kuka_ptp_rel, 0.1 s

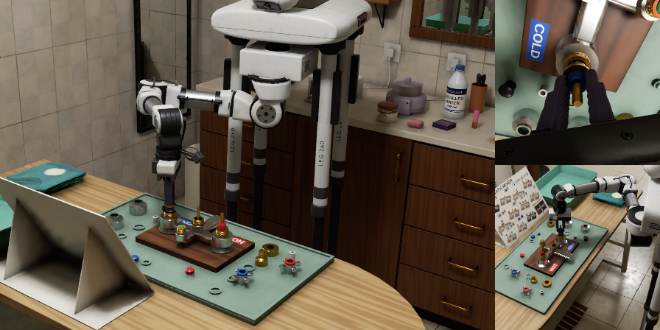R joints 78 94 -83 117 -83 94 -66, 651 -140 126, 0 0 -100, 96 27 0, 19. Torso joints 608. Base. Camera 2271 661 935, -88 -31 -36, -35 94 3

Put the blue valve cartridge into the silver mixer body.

PTP_REL {A1 0.01, A2 -0.14, A3 -0.25, A4 0.05, A5 -0.23, A6 -0.17, A7 0.00}
GRIP(8.6)
